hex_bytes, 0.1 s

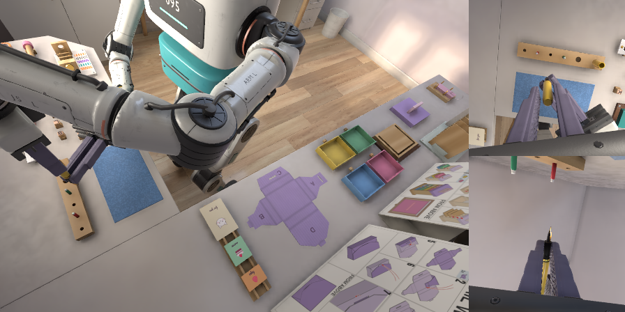R -297 516 230, -20 -5 -98, 98 -1 -20, 11. L -299 446 222, 1 100 0, -78 0 63, 22. Base. Camera 661, 14 84 52, 99 -16 0

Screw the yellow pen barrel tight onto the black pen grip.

800800800800800800FDF7FE7FB7FD8087FB521D3C800800800
